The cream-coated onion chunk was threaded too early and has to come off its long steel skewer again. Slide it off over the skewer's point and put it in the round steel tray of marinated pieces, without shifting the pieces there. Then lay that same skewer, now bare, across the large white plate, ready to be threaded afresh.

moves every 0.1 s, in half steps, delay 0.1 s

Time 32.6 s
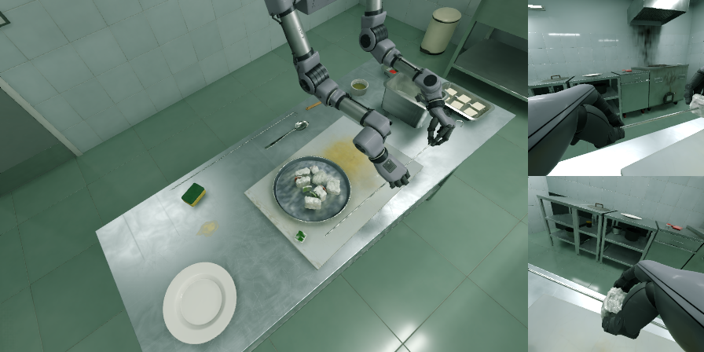C557 R597729391531592524561500421042t515518624i523574626m505574625r487568622l467569609e525672467 L642729425469576443444533576000t515461625i521450625m505453624r488458556l472460551e594676530

hold
Lt501488496i500503498m500501499r500499500l500499499
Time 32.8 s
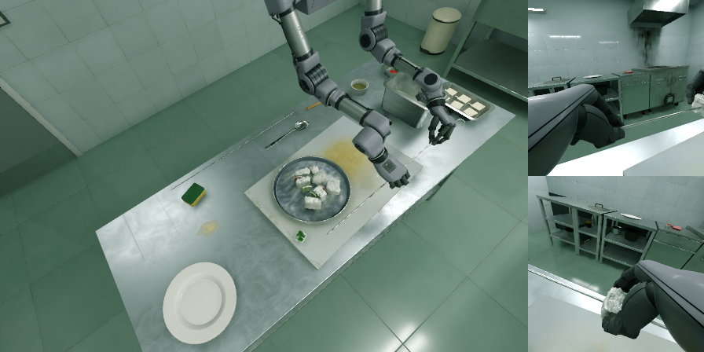C557 R596729391531592524561500421042t515518624i523574626m505574625r487568622l467569609e525672466 L642728426469576443444534575000t515461625i521450625m505453624r488458556l472460551e595677531

L502500499t501489496i500502498
Lt502488496i500503498
R495500496 L504500502t502489496
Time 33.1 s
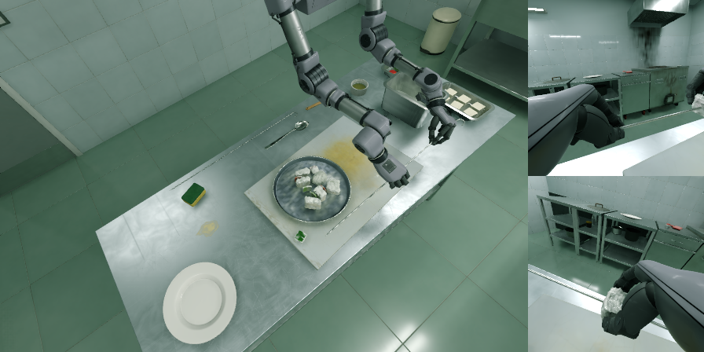C557 R596729391531592524561500421042t515518624i523574626m505574625r487568622l467569609e525672466 L642728426469576443444534575000t515461625i521450625m505452624r488457556l472459551e595676531

R485500489 L511498509t501490497i500502499
R468502476 L523498518m500501500
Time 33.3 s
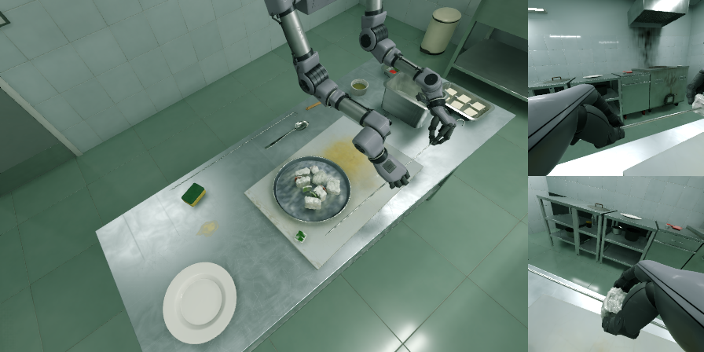C557 R596729390531592524561500421042t515518624i523574626m505574625r487568622l467569609e525672466 L643728426469576443444534575000t515461624i521450625m505452624r488457556l472459550e595676531

R451502461 L538498530t501489497l500500501
R433502446 L552498539
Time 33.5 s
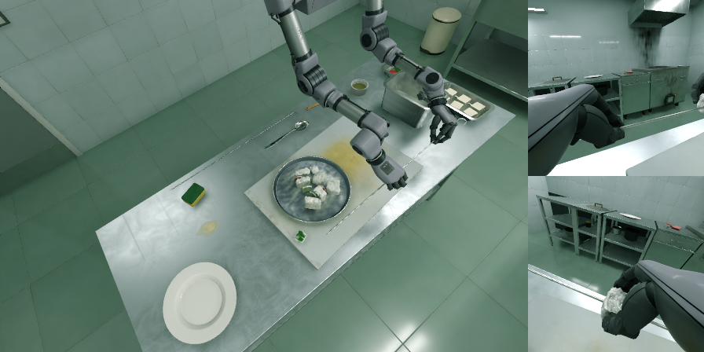C557 R593729388531592524561500421042t515518624i523574626m505574625r487568622l467569609e523673465 L645728428469576443444534575000t515461625i521450625m505452624r488457556l472459550e596677532

R420504438 L560496548t502487496
R414504433 L565494552t502487495i500504498m500502499
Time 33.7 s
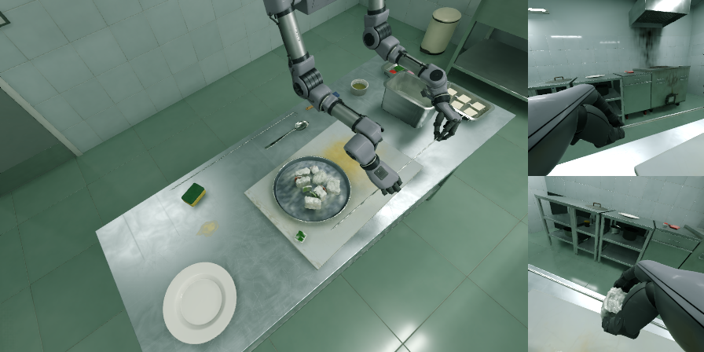C557 R586729383531592524561500421042t515518624i523574626m505574625r487568622l467569609e518673460 L650728432469576443444534575000t515461625i521449626m505452624r488457556l472459551e600677535

R414504433 L565496552
R413504431 L567496551
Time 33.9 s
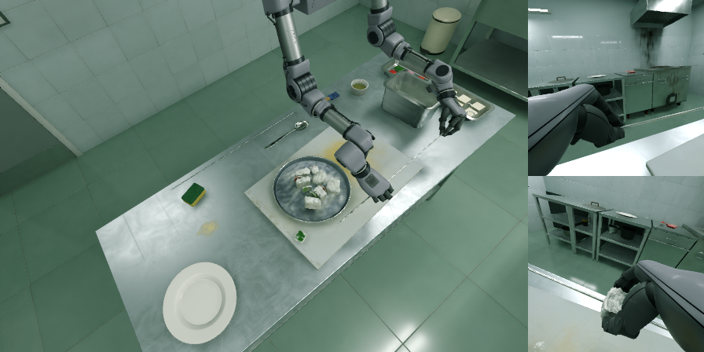C557 R577730376531592524561500421042t515518624i523574626m505574625r487568622l467569609e512672455 L657727437469576443444534575000t515460625i521449626m505452624r488457556l472459551e606677540

R411504433 L567496551
R415504435 L564494550
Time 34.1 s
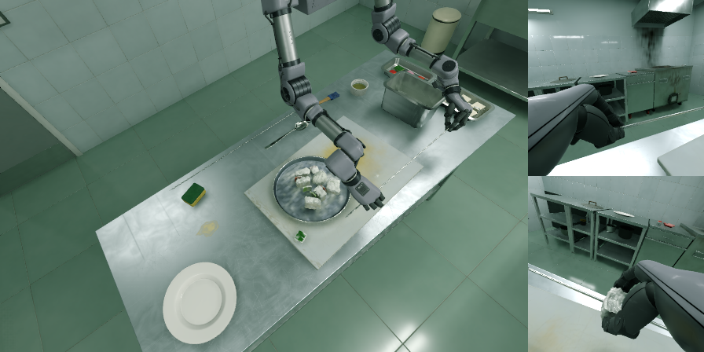C557 R568731369531592524561500421042t515518624i523574626m505574625r487568622l467569609e506670449 L664727442469576443444534575000t515460624i521449626m505452624r488457556l472459551e611676543

R426504442 L557494543
R440502452 L547496536t502488496i500503498
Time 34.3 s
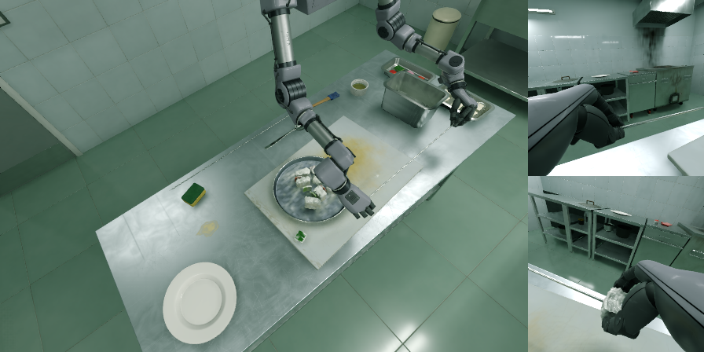C557 R559731362531592524561500421042t515518624i523574626m505574625r487568622l467569609e502667443 L671727448469576443444534575000t515460624i521449626m505452624r488457556l472459551e617674547

R460500467 L530496523t502487496i500504498
R479500483 L514498512
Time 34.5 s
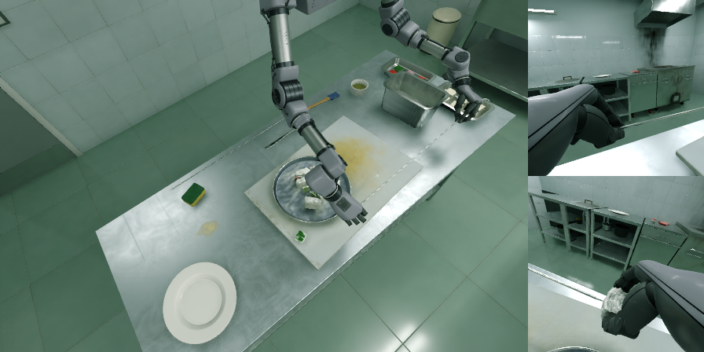C557 R552731357531592524561500421042t515518624i523574626m505574625r487568622l467569609e499664438 L676726452470576443444534575000t515460624i521449626m505452624r488457556l472459551e621673549

L506500505t502488496i500503498
Lt502487495
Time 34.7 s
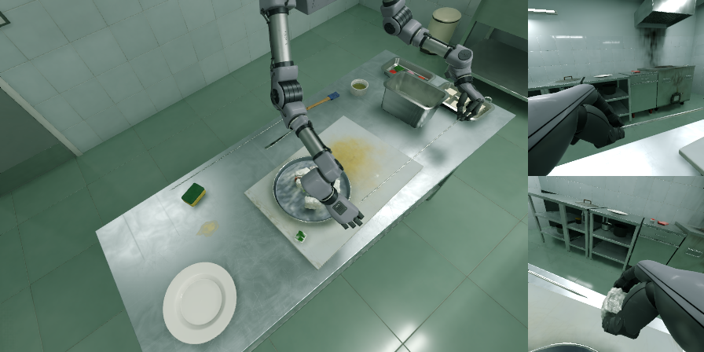C557 R550731355531592524561500421042t515518624i523574626m505574625r487568622l467569609e499663436 L678726453469576443444534575000t515461625i521450626m505452624r488457556l472459551e623672550

hold
hold
